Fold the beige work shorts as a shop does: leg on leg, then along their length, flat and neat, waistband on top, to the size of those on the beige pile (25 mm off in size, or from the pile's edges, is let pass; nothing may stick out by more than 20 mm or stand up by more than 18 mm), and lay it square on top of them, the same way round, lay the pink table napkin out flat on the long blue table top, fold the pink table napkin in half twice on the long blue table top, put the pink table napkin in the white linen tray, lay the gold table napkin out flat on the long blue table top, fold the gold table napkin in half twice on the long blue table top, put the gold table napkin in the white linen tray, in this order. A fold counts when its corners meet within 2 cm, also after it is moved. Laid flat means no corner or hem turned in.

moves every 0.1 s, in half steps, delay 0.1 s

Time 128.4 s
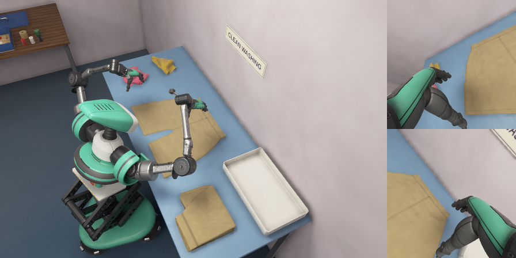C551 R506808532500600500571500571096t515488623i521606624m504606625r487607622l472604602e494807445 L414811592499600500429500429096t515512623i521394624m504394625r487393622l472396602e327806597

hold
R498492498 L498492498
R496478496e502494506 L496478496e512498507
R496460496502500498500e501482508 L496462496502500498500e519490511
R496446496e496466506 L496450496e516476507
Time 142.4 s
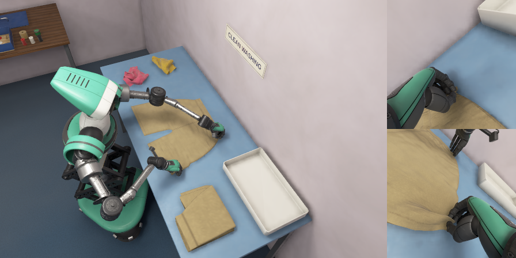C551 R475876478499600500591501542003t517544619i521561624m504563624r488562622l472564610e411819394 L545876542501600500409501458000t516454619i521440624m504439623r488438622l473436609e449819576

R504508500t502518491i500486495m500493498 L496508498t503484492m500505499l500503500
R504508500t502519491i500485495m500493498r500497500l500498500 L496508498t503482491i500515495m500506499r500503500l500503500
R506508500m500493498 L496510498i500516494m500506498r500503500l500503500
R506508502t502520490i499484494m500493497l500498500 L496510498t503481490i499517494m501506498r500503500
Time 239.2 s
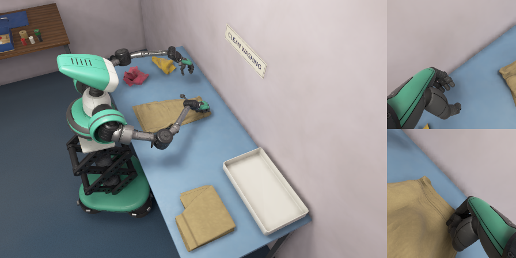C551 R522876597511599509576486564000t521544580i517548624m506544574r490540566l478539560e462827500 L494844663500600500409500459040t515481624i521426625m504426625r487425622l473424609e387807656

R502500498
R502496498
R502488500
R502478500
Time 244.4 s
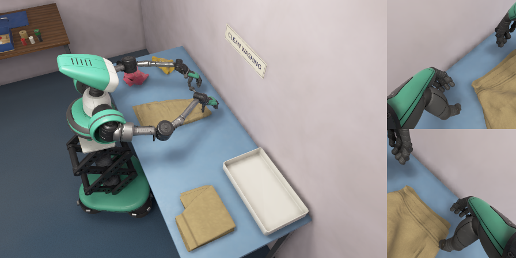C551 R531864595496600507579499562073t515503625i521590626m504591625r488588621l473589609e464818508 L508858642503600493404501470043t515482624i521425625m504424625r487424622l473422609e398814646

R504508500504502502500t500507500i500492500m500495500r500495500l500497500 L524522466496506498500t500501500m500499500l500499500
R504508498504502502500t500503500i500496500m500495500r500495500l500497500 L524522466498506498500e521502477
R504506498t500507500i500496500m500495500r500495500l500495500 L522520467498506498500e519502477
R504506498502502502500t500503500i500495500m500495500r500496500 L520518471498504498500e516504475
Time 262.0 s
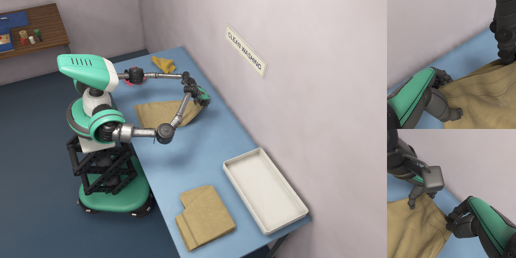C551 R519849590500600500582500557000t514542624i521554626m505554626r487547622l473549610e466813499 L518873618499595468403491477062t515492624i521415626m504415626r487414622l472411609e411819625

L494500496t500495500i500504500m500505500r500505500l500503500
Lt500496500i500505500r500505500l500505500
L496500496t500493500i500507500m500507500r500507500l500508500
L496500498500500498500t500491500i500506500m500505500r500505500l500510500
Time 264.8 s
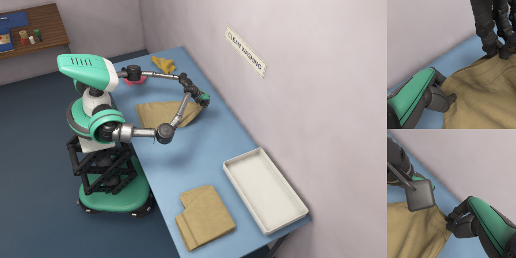C551 R519849590500600500582500557000t514542624i521554626m505554626r487547622l473549610e466813499 L515872616502596472403495476000t515457622i518442626m505444625r487449622l473447609e405821633

Lt504473486m500510495r500501500l500501500
Lr500501500l500501500
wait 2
L498494502
R498498498502500502500 L496490502504500498500
R496496498 L494482504506498498500
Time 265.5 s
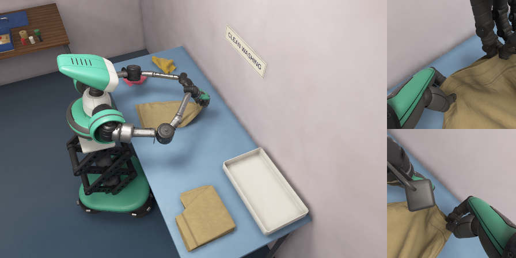C551 R519849590500600500582500557000t514542624i521554626m505554626r487547622l473549610e466813499 L515872616502596472403495476000t514457622i516442626m504444625r487450622l473448609e405821634

R496496496504500502500 L490478503506498498500
R494494494504500502500 L486472501508498497500
R492494495504500504500 L482470501508500497500
R490492495504500504500 L480468499508500499500
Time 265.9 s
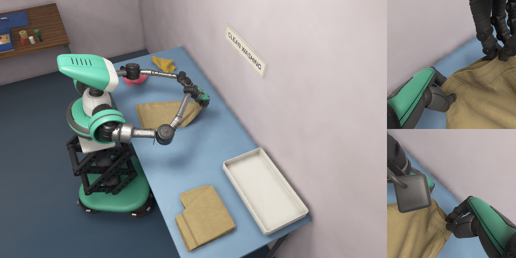C551 R518849590499600502582500557000t514542624i521554626m505554626r487547622l473549610e466813497 L513868617504597476403498475000t514457622i516442626m504444625r487450622l473448609e403820637

R490492495504500504500 L480470499506500500500
R488492493504500504500 L478472497506500500500
R485494491 L478474495504500502500
R485494491502500502500 L476476494504500502500
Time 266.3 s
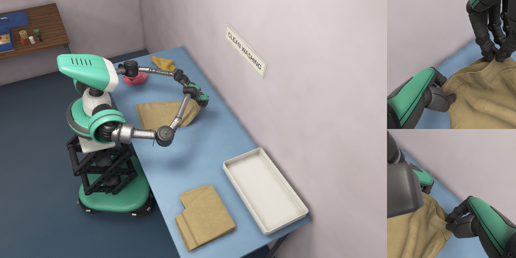C551 R516847589496600505582500557000t514542624i521554626m505554626r487547622l473549610e466813494 L509862617505598481403500475000t514457622i516442626m504444625r487450621l473448609e400818642

R486492493504500502500 L474476494504500502500
R486490493 L474476494504500502500
R486490493502500502500 L474476494504500502500e487484517
R485490491502500504500 L473478492
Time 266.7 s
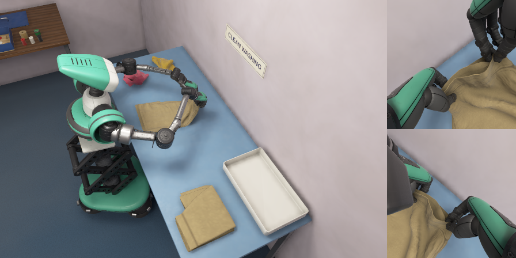C551 R513846587495600508582500557000t514542624i521554626m505554626r487547622l473549610e466814491 L503857615504599485403500475000t514457622i516442626m504444625r487450621l473448609e397817646

R485490491 L473480492502500502500
R486492493502500502500 L475482492502500502500
R486494495 L480484495504500502500
R490496495 L484488497
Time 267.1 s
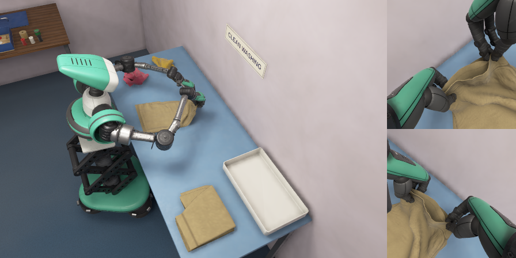C551 R510844586494599509582500557000t514542624i521554626m505554626r487547622l473549610e466813488 L498853614504599487403500474000t514457622i516442626m504444625r487450622l473448609e394815649

R494496496 L488490497
hold
hold
R498498500502500500500
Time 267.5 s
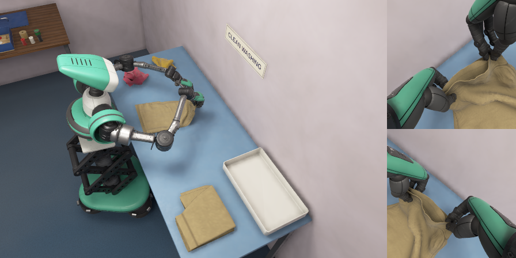C551 R508843585493599509582500557000t514542624i521554626m505554626r487547622l473549610e466813487 L495852613503599488403500474000t514457622i516442626m504444625r487450622l473448609e393814650

hold
R500500498
hold
hold
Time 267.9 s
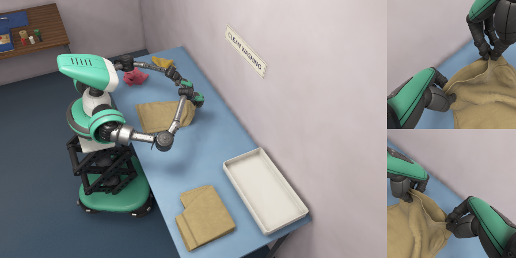C551 R508843585493599510582500557000t514542624i521554626m505554626r487547622l473549610e465814487 L495852613503599488403500474000t514457622i516442626m504444625r487450622l473448609e393814650

hold
R496496498 L496494498
R490490495 L492490495
R483484489 L486486493500502500500
R479482485 L481482491
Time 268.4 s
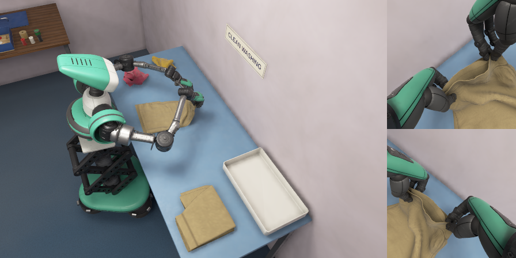C551 R508843585493599510582500557000t514542624i521554626m505554626r487547622l473549610e465813486 L495851613503599488403500474000t514457622i516442626m504444625r487450622l473448609e393814650

R477480481500500502500 L477478489500502498500
R473476482500502502500 L475476488500502500500
R471474480 L473476488498504500500
R469476482 L473476486498504500500
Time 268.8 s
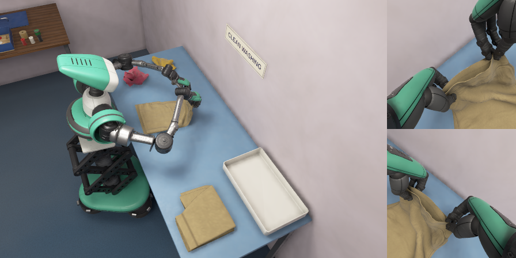C551 R503839581493599511583500556000t514542624i521554626m505554626r487547622l473549610e465812482 L490847611503599488403500476000t514457622i516442626m504444625r487450622l473448609e390813652

R469478482500500502500 L473478488
R469476482 L473476486500504500500
R471476482500502502500e497500484 L471476486e487486513
R469478482 L471476488500504500500
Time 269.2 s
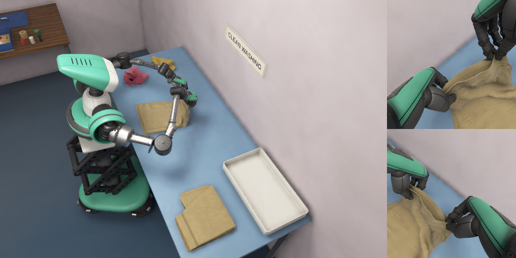C551 R496834577492599511583500556000t514542624i521554626m505554626r487547622l473549610e464811478 L485842608503599487402500479000t514457622i516442626m504444625r487450621l473448609e388812654

R467480482 L471478488
R467476482500502498500 L471478486500502498500
R465478484502502496500 L469480486500502496500
R465480484502502496500 L467480486502504496500
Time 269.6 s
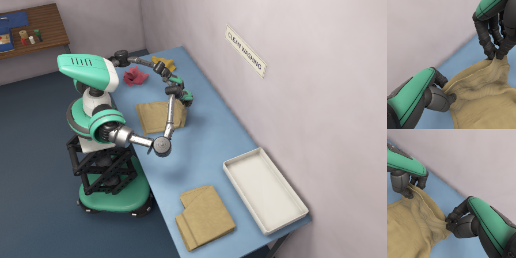C551 R490829574493599512584500555000t514542624i521554626m505554626r487547622l473549610e464810475 L478838605504599487402501480000t514457622i516442626m504444625r487450621l473448609e385810657

R465480484502502496500 L465480488502504494500
R465480484502502494500 L465480490502502494500
R463480484502502494500 L465480490502502494500
R463480486502502494500 L465480490504502494500
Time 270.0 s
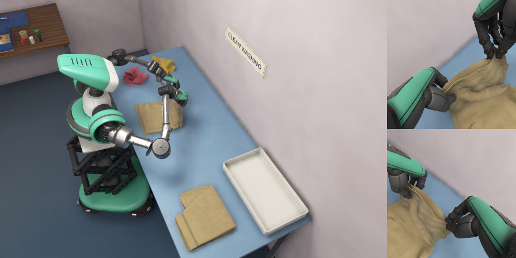C551 R483826571496599513584496553000t514542624i521554626m505554626r487547622l473549610e463809471 L472834603507599488402505483000t514457622i516442626m504444625r487450621l473448609e381809659

R463482486502502494500 L463482492504502494500
R465482486502502494500 L463484492502502494500
R467484488502502494500 L465484492502502496500
R471486490502502494500 L470486494502502496500
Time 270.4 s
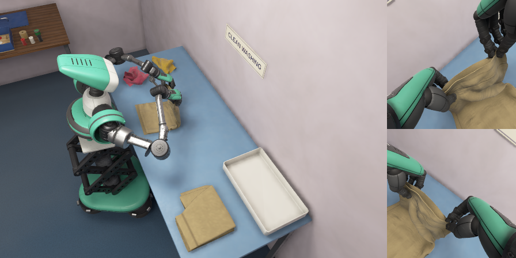C551 R475822568502599515585490552000t514542624i521554626m505554626r487547622l473549610e462807469 L464830601513599490402511484000t514457622i516442626m504444625r487450621l473448609e376808661

R478490493 L478490497502502496500
R484492495500502498500 L484494499e486492507
hold
R498498498500500500500
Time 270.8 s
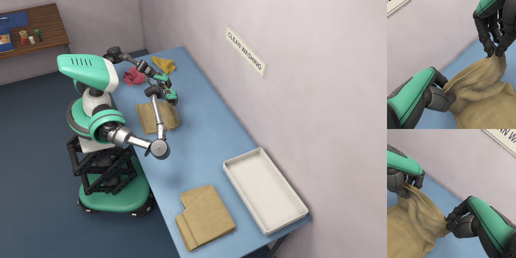C551 R470819567506599516585487551000t514542624i521554626m505554626r487547622l473549610e462806468 L459828600516598491402514486000t514457622i516442626m504444625r487450621l473448609e373807663

hold
hold
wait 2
R502500500
R504500500 L502500502 B498500500
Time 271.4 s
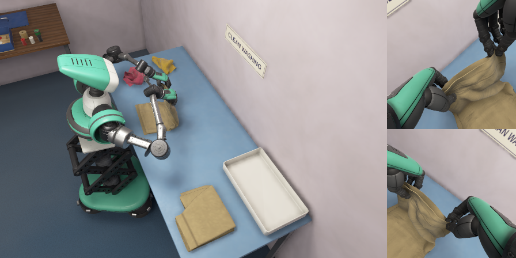C551 R470819567506598516585487551000t514542624i521554626m505554626r487547622l473549610e462806468 L459828600515598491402514486000t514457622i516442626m504444625r487450621l473448609e372807663

R506498502 L506500504 B497500500
R506498502 L506498506 B496500500
R508498503 L506498506 B495500499
R510500505 L510500507 B494500499
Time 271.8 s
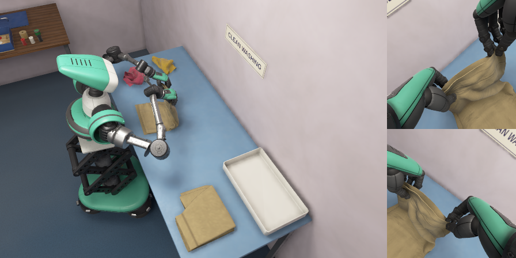C551 R470819567506598516585487551000t514542624i521554626m505554626r487547622l473549610e461806468 L459828600515598491402514486000t514457622i516442626m504444625r487450621l473448609e372807663

R512500505 L512500507 B494500499
R514498507 L514500507 B493500500
R517498509 L517500509 B491500500
R517498509 L517500511 B490501499
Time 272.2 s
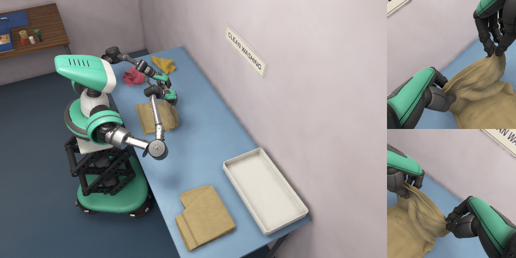C551 R470819567506599516585487550000t514542624i521554626m505554626r487547622l473549610e459807468 L459828600515598491402514486000t515457622i516442626m504444625r487450621l473448609e371807661

R517498509 L517498511 B490501499
R521498509 L519498511 B489500499
R523500511500498500500 L521500513 B488500499
R525500510 L523500513 B488500499
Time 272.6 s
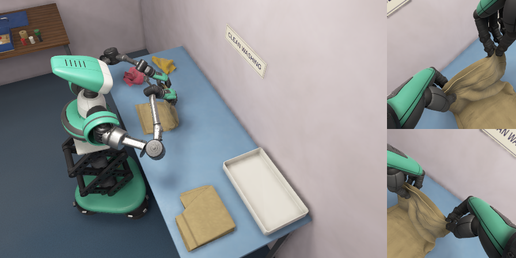C551 R470819567505599516585487550000t514542624i521554626m505554626r487547622l473549610e456807467 L459828600515598491402514486000t514457622i516442626m504444625r487450621l473448609e368807659

R525498512 L523498513 B487500499
R527498514 L525500514500498500500 B486500499
R527500514 L525500514 B485501499
R527498514 L525498514 B485501499
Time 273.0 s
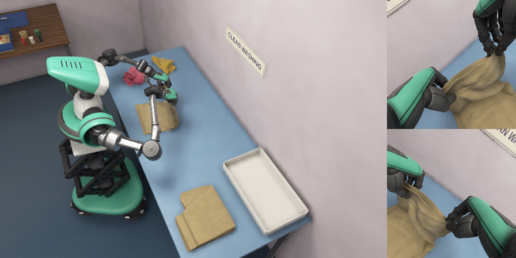C551 R470819567505599516585487551000t514542624i521554626m505554626r487547622l473549610e451807467 L459828600515598491402513486000t514457622i516442626m504444625r487450621l473448609e366808655

R527498514 L527498516 B484500498
R529498514 L529498516 B484500498
R531500514 L529500516e510494495 B484500499
R533500516 L529498516 B483500499
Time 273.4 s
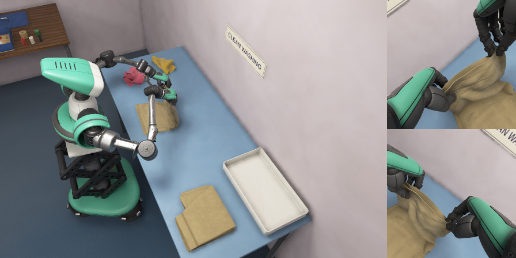C551 R470819567505599516585487550000t514542624i521554626m505554626r487547622l473549610e445807467 L459828600515598491402513486000t514457622i516442626m504444625r487450621l473448609e363808651

R533500518 L529500518500498498500 B483500499
R531498516500498500500 L529500518 B482501498
R533498516 L529500518 B482501498
R533500516 L529498518 B482501498
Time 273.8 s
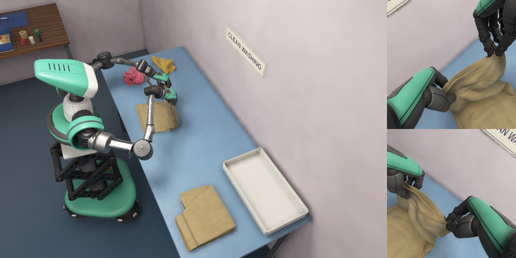C551 R470819567505599516585487550000t514542624i521554626m505554626r487547622l473549610e440807467 L459828600515598491402514486000t514457622i516442626m504444625r487450621l473448609e359807647

R533498516500500498500 L529498518 B483500499
R535498516 L531498518 B482500499
R535500518 L531500518500498500500 B482500499
R533500516 L531498516 B482500498
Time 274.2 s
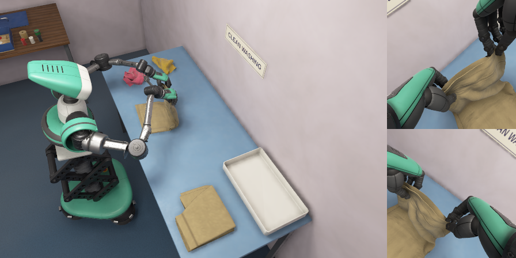C551 R470819567505599516585487551000t514542624i521554626m505554626r487547622l473549610e433806468 L460828600515598491402514486000t515457622i516442626m504444625r487450621l473448609e356807642

R531498516 L529498518 B483500498
R533500516 L529498516 B483501499
R533500516500498500500 L529498518 B483501499
R531500516 L529500518 B483500499
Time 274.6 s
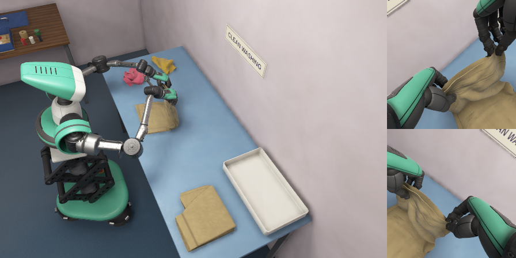C551 R470819567505599516586487550000t514542624i521554626m505554626r487547622l473549610e427806469 L460828600515598490402514486000t514457622i516442626m504444625r487450621l473448609e353807636

R529498516 L527498516 B483500498
R531498512 L527498514502498500500 B484500499
R529498514 L527498514e515490487 B485501499
R529500514 L525500516e513490489 B485501499
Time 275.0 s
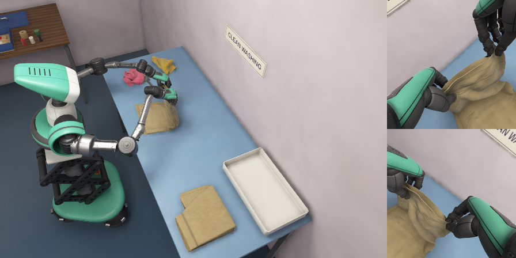C551 R470819567505599516585487551000t514542624i521554626m505554626r487547622l473549610e420805471 L459828600515598491402514486000t515457622i516442626m504444625r487450621l473448609e351806631

R529500514 L525500516e513494487 B485501498
R525500512 L523500515e513496487 B486500499
R525496510 L521498511 B487500499
R525500510 L521500511 B488500499
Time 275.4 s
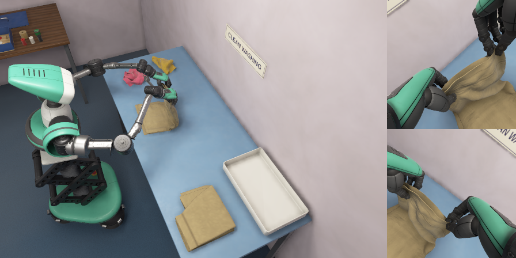C551 R470819567505599516585487551000t514542624i521554626m505554626r487547622l473549610e415804473 L459828601515598491402514486000t514457622i516442626m504444625r487450621l473448609e349805625

R525498510 L521498513 B488500499
R521500511 L519498513 B489500499
R519500509500498498500 L515500509500498500500 B490500499
R516498507 L515498509 B491500499
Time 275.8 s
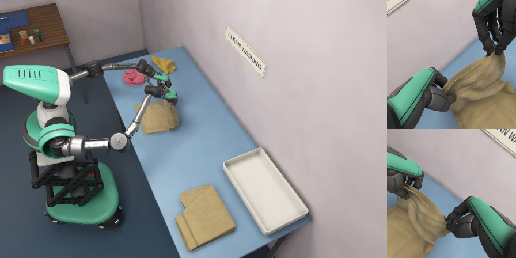C551 R470819567505599516586488550000t514542624i521554626m505554626r487547622l473549610e410803475 L460828600515598491402514486000t514457622i516442626m504444625r487450621l473448609e348804620

R516500507 L514500507 B492500500
R514500505 L512500507 B493500500
R512498505 L510500507 B494500499
R510498503 L508498505 B494501499
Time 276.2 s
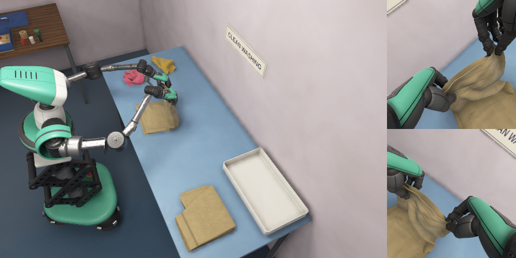C551 R470819567505599516585487551000t514542624i521554626m505554626r487547622l473549610e406802477 L460828600515598491402513486000t514457622i516442626m504444625r487450621l473448609e347803616

R508498501 L506498504 B495501499
R506498502 L504498504 B496500500
L502500504
R504500500 L502500502
